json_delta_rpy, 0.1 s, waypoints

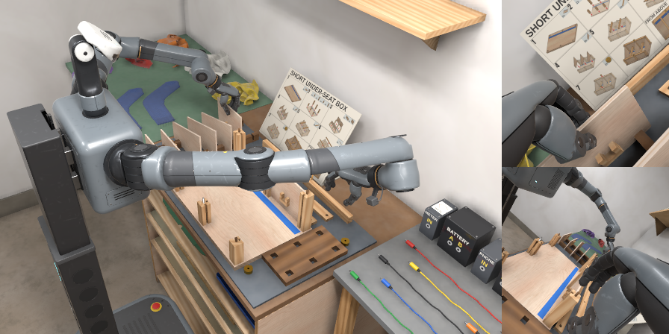R 545 -447 301, -5 31 -95, -17 93 31, 46, tips 17 16 123, 26 78 125, 6 78 125, -13 40 66. L 629 283 146, 1 0 -100, -99 14 -1, 0, tips 17 -37 123, 24 -55 125, 6 -53 124, -13 -50 121. Base. Camera -204 -1165 1196, 42 66 -62, 84 -54 1

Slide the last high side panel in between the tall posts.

{"right": {"position": {"x": -0.5, "y": 0.0, "z": 0.3}, "rotation": {"roll": 0.0, "pitch": 0.1, "yaw": 0.7}, "thumb": {"thumb_x": -0.1, "thumb_y": 0.2, "thumb_z": 0.0}, "index": {"index_x": 0.2, "index_y": 0.0, "index_z": 0.0}, "middle": {"middle_x": 0.0, "middle_y": -0.5, "middle_z": -0.1}, "ring": {"ring_x": -0.1, "ring_y": 0.0, "ring_z": 0.1}}, "left": {"position": {"x": -0.4, "y": 0.0, "z": 19.5}, "thumb": {"thumb_x": 4.1, "thumb_y": -30.2, "thumb_z": -14.6}, "index": {"index_x": -2.0, "index_y": 18.9, "index_z": -9.0}, "middle": {"middle_x": 0.0, "middle_y": 7.0, "middle_z": -3.7}, "ring": {"ring_x": -0.1, "ring_y": 4.9, "ring_z": -2.2}}}
